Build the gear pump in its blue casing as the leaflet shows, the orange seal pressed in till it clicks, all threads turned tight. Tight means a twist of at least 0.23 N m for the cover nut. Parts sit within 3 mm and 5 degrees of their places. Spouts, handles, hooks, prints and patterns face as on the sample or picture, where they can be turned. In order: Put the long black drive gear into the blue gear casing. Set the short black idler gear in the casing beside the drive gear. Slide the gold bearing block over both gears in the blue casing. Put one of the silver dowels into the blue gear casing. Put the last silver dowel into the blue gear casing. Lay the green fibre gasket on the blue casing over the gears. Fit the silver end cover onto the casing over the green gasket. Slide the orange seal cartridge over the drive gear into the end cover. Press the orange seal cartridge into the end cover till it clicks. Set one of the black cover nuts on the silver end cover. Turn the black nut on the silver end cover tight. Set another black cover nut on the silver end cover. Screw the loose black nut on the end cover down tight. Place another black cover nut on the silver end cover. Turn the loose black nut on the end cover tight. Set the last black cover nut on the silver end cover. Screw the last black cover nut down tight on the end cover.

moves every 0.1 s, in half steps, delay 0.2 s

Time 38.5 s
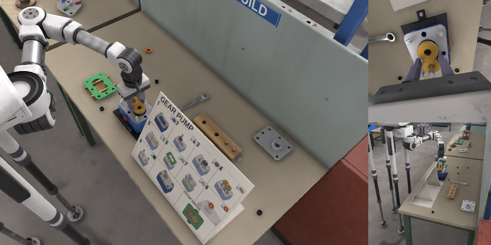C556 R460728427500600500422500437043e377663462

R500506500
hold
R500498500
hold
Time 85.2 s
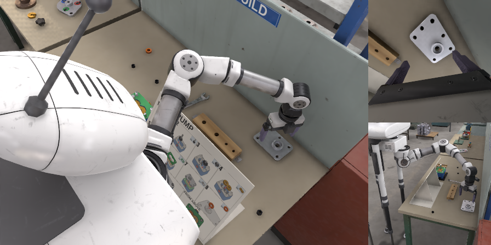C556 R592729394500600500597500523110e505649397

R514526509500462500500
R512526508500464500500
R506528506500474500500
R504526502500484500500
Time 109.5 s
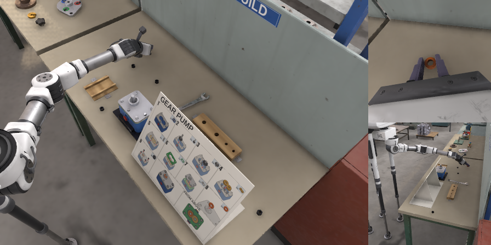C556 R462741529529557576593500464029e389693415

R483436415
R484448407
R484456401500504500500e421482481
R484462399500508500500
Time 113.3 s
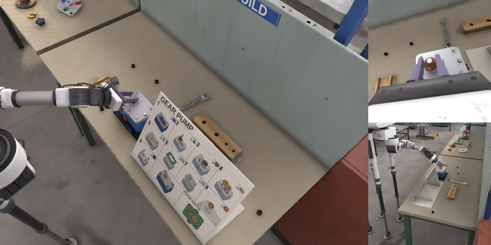C556 R457722433564557551562500422029e330689391

hold
hold
R500500502500500500510
R500500502500500500506
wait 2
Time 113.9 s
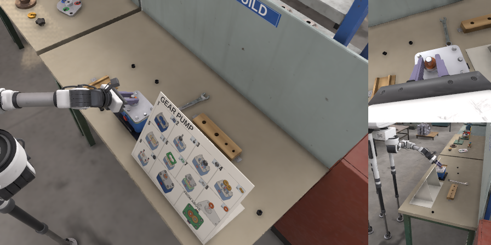C556 R457723433564557551562500422029e330690391

hold
hold
R500498498
R500494498
R500492500
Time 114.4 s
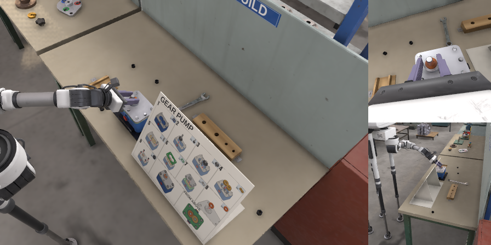C556 R457723433564557551562500422035e330690391

R500492500
R500494500
hold
hold
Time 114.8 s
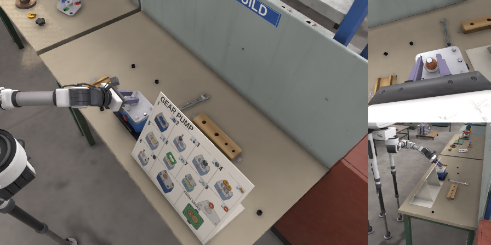C556 R457721433564557551562500422035e330689391

hold
R500500500500500500483
hold
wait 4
R498502500
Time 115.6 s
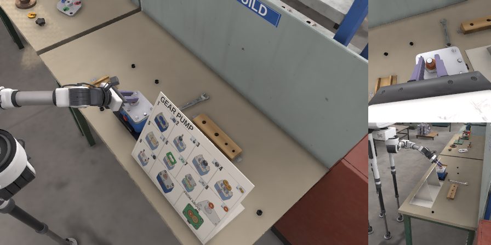C556 R457721433564557551562500422019e330689391

R496504498
R498508498
R500510500500500502500
R502512502
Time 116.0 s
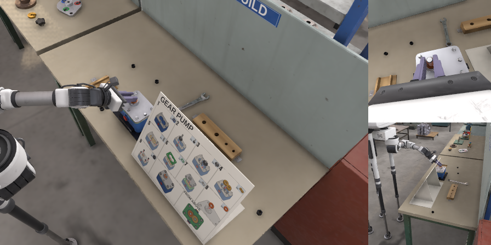C556 R457722432564557551562500422018e330689390

R502516502498500504500
R502520502496500504500
R502524504
R502526504496498506500
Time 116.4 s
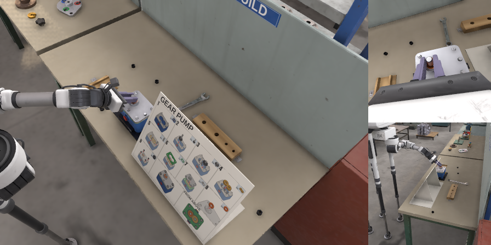C556 R457722432564558551562501422018e330690391

R502526504494498506500
R504526504
hold
R502524504
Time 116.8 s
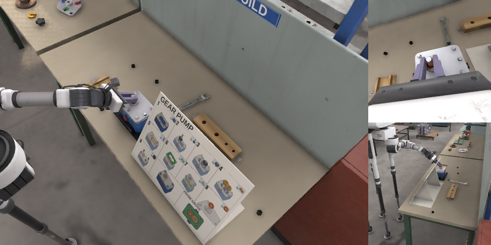C556 R457722432564558551562501422018e331689391

R500518504498498502500
R498510502
R498500500498500500500
R500496500498500500500
R500496500
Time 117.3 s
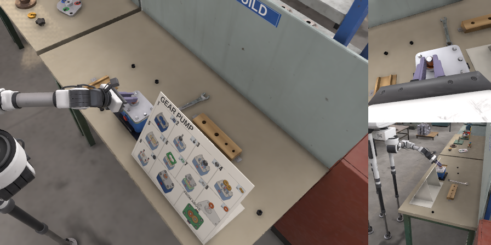C556 R457722432563558552563501422018e330690391

R500496500500500500500
hold
R500500500
R500494500500500500513e498490502
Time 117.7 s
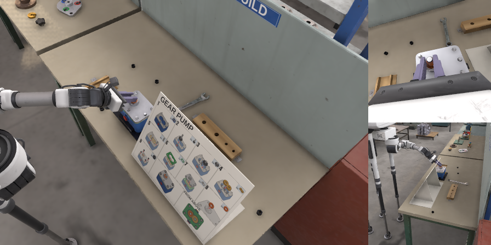C556 R457721432564557551563500422018e330690390

R500482500e498480504
R500470500e500472506
R500460500
R494458502500500502500
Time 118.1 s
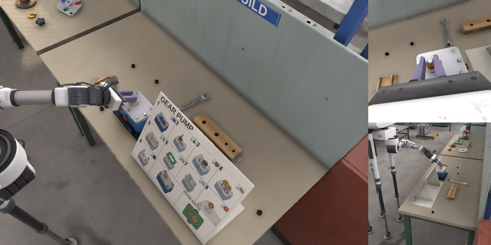C556 R457719433564557551563500422028e330688391

R484458507498498504500
R461472516492494508500
R437488525485488515500
R415506527481482521500e473426471
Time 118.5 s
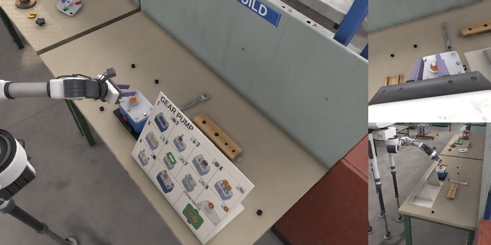C556 R455712433563558551563501422031e329680391

R407518520477480525500e477434471
R407532512475480525500e479446471
R412544504475480525500
R418560499473480523500
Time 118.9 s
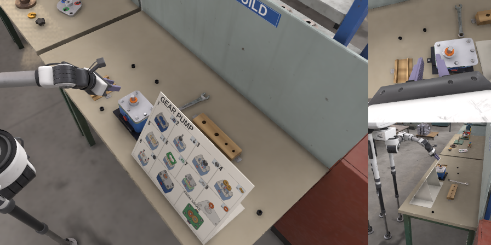C556 R437712438546574548572500431031e324667386

R430570491473480521500
R446578490473482521500
R464582489475484519500
R480574493479488513500
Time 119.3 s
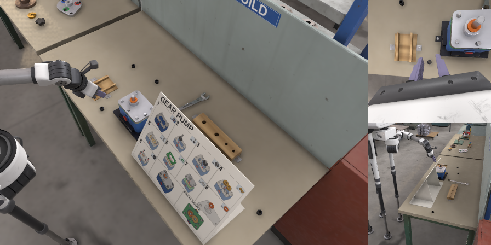C556 R423723437530587540580500440031e321662382

R490554496488492508500
R496530498
R500512498
hold
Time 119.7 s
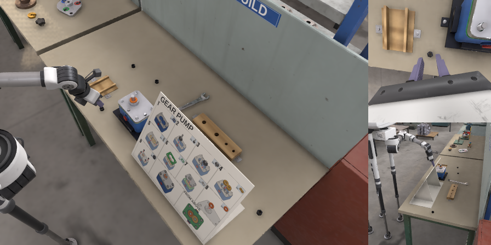C556 R418738436518594529586500448031e324665387

hold
hold
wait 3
R504510508
R507522514
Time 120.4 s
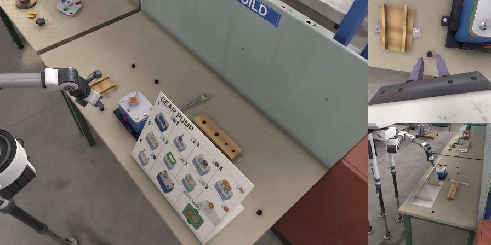C556 R418739436518594529586500448031e325665387

R509536514
R506544510500498500500
R504540504
R502528502
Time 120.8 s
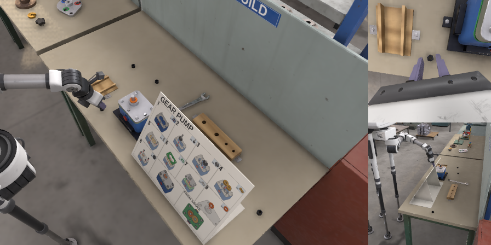C556 R419744438518594529586500448031e326668389

R500512500
R498504500
hold
hold
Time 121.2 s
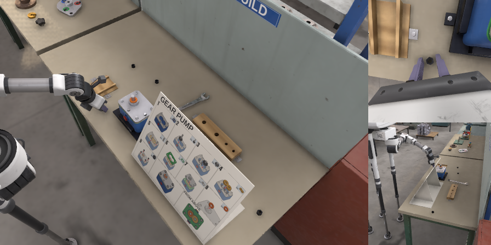C556 R419749438517594529586500449031e327671390

R500500500500500500481
hold
hold
hold
hold
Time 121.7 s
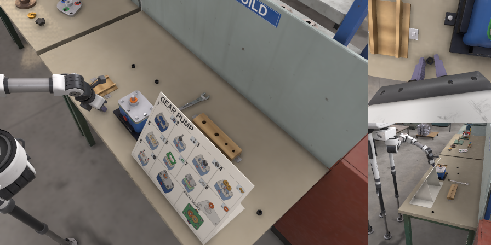C556 R419749438517594529586500449017e327671390

hold
R500500500500500500495
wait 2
R500488500
R502472502
R510448506500498500500
R521430515500494500500
R541422528500482500500
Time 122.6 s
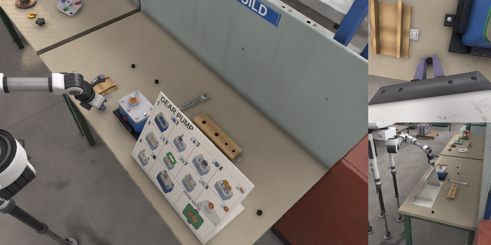C556 R419746438517594529586500449016e327670390

R561426537500472500500
R578436539500464502500
R589446536500464502500
R595456520500464500500
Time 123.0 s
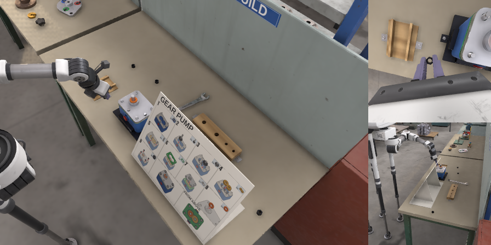C556 R427732443514594531591500459016e334663396

R596468498500466500500
R587480474502476500500
R572490459502488500500
R546500458500496500500
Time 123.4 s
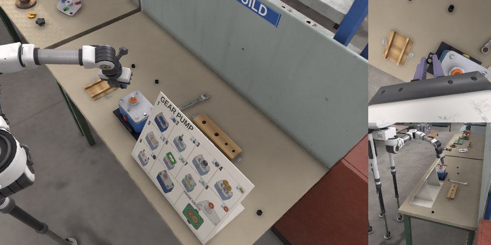C556 R446722447506594533599500483016e355657408

R525506469
R511508484
hold
hold
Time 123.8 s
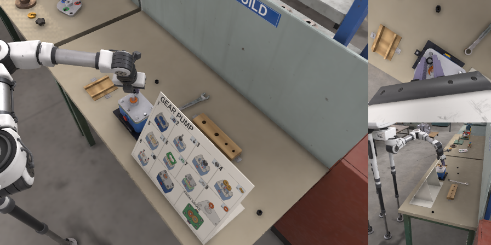C556 R457721440503594534599500489016e366656412

hold
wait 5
R500504508
R499508516
R501510522
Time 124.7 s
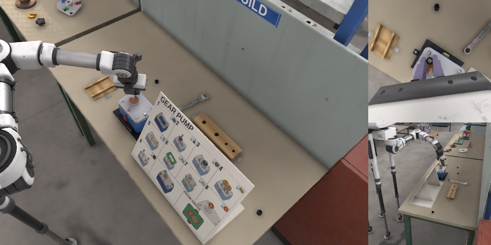C556 R457722439504594534599500489016e366656412

R501512522
R501514514
R500516506
hold
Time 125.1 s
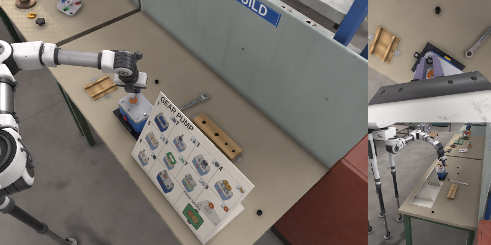C556 R458724443504594534599500489016e367658413

hold
R500504500500500500511
hold
hold
hold
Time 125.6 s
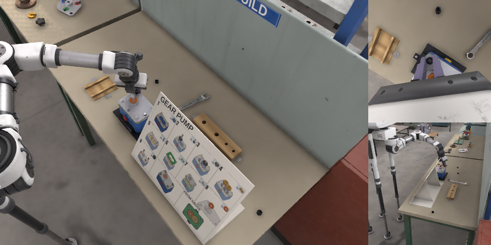C556 R458725444504594534599500489016e367658413

R500500500498500500500
R498498500488498502500
R498496500476500503500
R500496498468500503500
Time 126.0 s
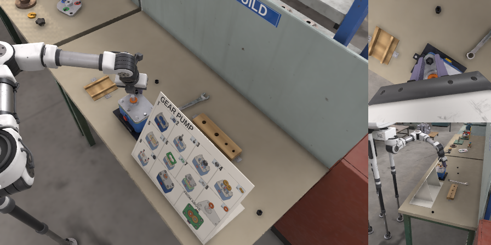C556 R458726444504594533599500489027e367659413

R500500496468500503500
R502504496468500503500
R500506498470494503500
R500506500480462501500
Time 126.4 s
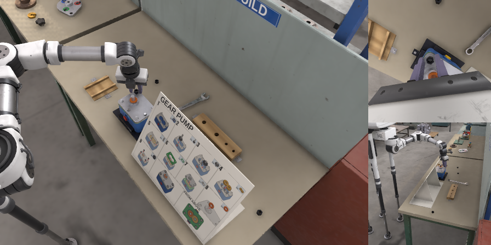C556 R457726443502599515599500489027e369661414

R500502500492426502500
R500500500498406502500
R500498500500400500500
R500500500500400500500
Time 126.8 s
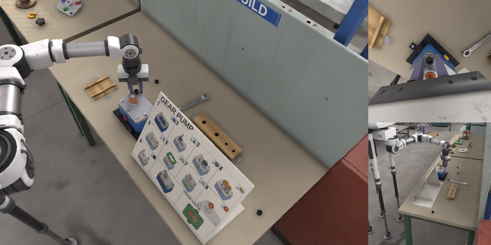C556 R457727443500600500599500514027e372663415

R498500500500408500500
R500500500500440500500
R500500500
hold
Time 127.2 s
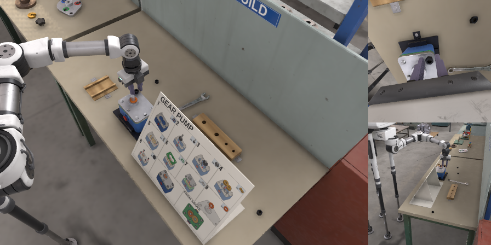C556 R457726443500600500568500574027e372661414

hold
hold
R500500498500500500485
R500500498500506500500
R500500498500544500500
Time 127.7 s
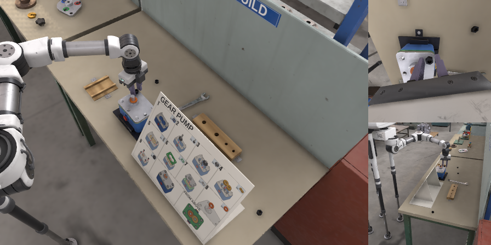C556 R457726443500600500559500580027e372660414

R500500500500588500500
R500500500500612500500e498518502
R500500500500616500500
R500500500500616500500
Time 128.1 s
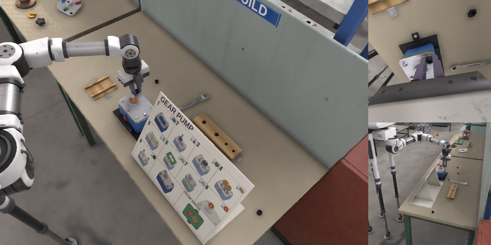C556 R457726443500600500586500551017e372661414

R500500500500616498500
R500500500500616498500
R500500500500616498500
R502500500502616498500
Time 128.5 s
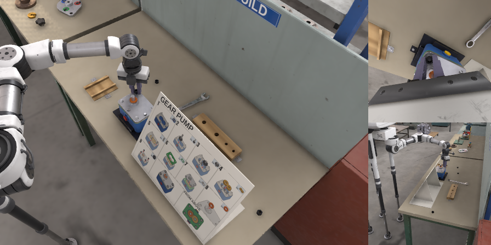C556 R457727443500600500596500473016e372664415

R502500500502616498500
R502500500500616498500
R502500500500616498500
R502500500500616498500
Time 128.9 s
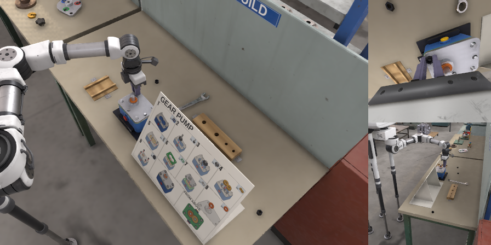C556 R457727443500600500546500411016e372665415

R502500500500616498500
R502500500500616498500
R502500500500616498500
R502500500500616498500
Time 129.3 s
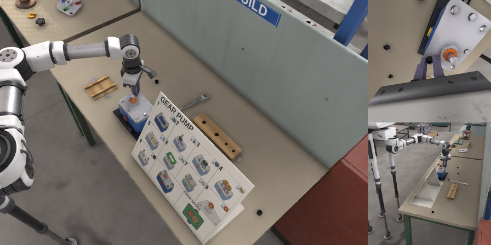C556 R457727443499600500467500406016e372666415

R502500500500618498500
R502500500500618498500
R502500500500616498500e496516500
R502500500500616498500
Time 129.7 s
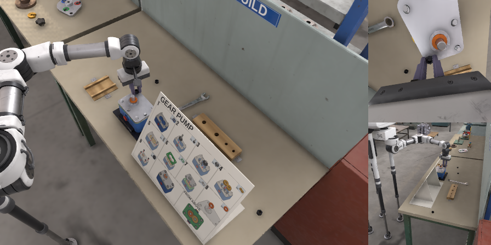C556 R457727443499600500408500460016e372667415

R502500500500616498500
R500500500500616498500
R500500500500608498500
R500500500500572498500
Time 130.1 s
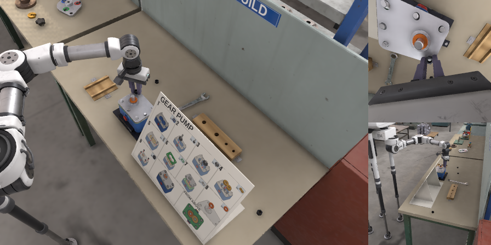C556 R457727443499600500408499539016e372669415

hold
hold
hold
R500500500500500500510
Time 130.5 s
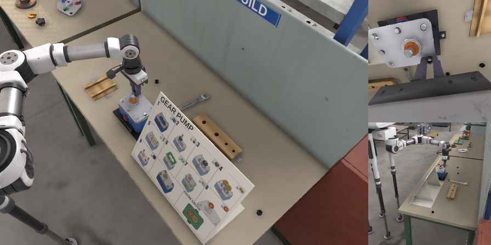C556 R457727443500600500432499573016e372669415

hold
hold
hold
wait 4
R500500500500476500500
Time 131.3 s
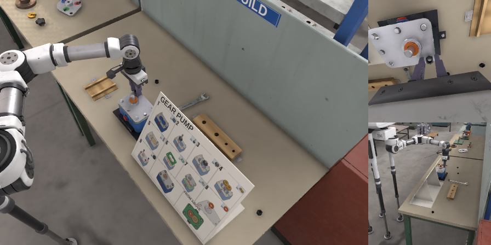C556 R457727443500600500432500573026e372669415

R500500500500434500500
R500500500498400500500
R500500500498386500500
R500500500500384500500
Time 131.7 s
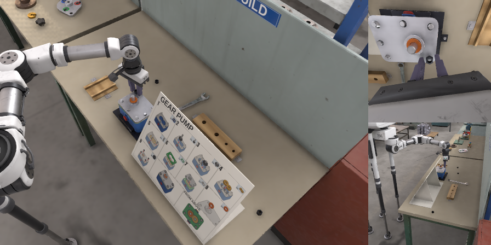C556 R457727443500600500414500551026e372669415

R500498500500386502500
R500498500500386502500e502498500
R500500500500386500500
R500502500500386500500
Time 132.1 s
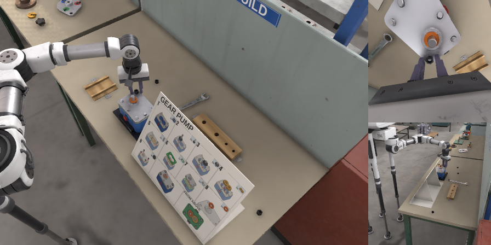C556 R457727443500600500404500473026e372667415

R500500500498386500500
R500500500498384500500
R500500500500384500500e498502500
R500500500500386500500
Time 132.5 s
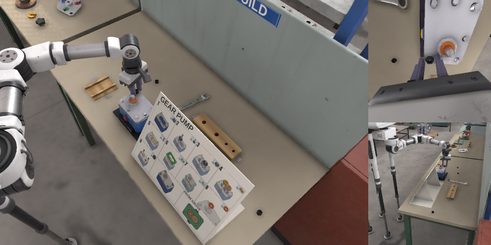C556 R458727443500600500453500412026e372667415

R500500500500386500500
R500500500500386502500
R500500500500386502500
R500500500500386500500
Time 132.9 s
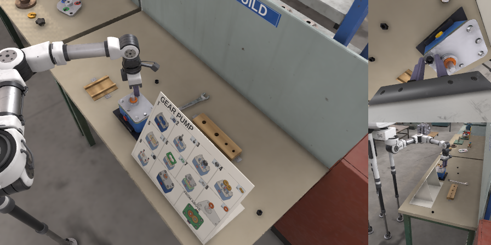C556 R457727443500600500531500405026e372667415

R500500500500384500500
R500500500498384500500
R500500500498386500500
R500500500500386500500
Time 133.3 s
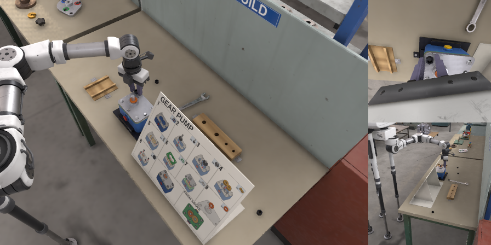C556 R457727443500600500590500457026e372665415

R500500498500386502500e502496500
R500500500500386502500
R500500500500386500500
R500500500500386500500
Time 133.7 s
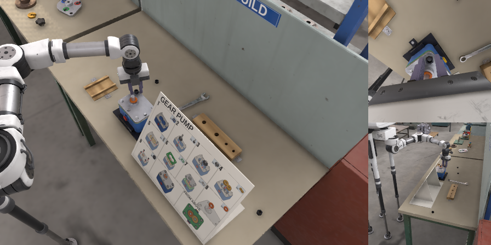C556 R458727443500600500594500535026e372663415

R500500500498386500500
R500500500498408502500
R500500500500452502500
R500500500500486500500
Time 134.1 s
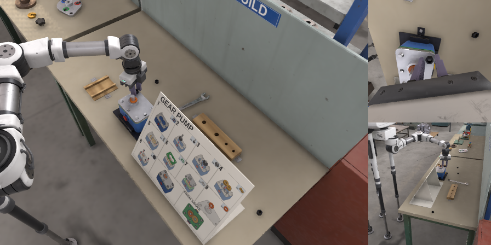C556 R458727443500600500541500591026e372661415

R500500500
hold
R500500500500500500486
hold
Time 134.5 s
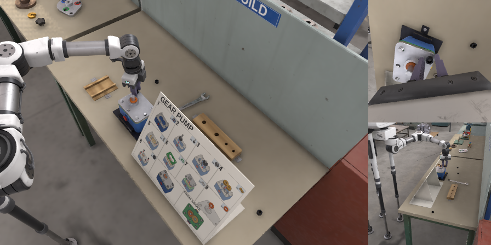C556 R457727443500600500529500596026e372660414

hold
hold
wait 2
R500500500500524500500
R500500500500568500500
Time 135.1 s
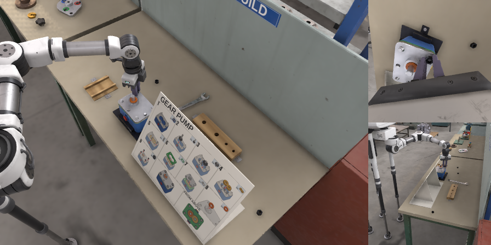C556 R457727443500600500529500596016e372660414

R500500500500602500500
R500500500502612498500
R500500500502614498500
R500500500500614498500
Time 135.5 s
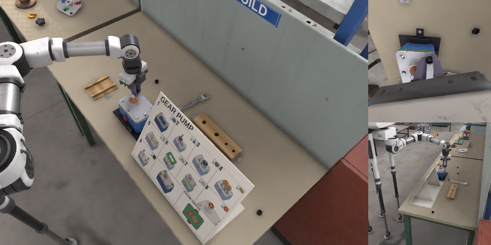C556 R457727443500600500564501577016e372661415

R500500500500614498500e500518502
R500500500500614498500
R500500500500616498500
R500500500500616498500
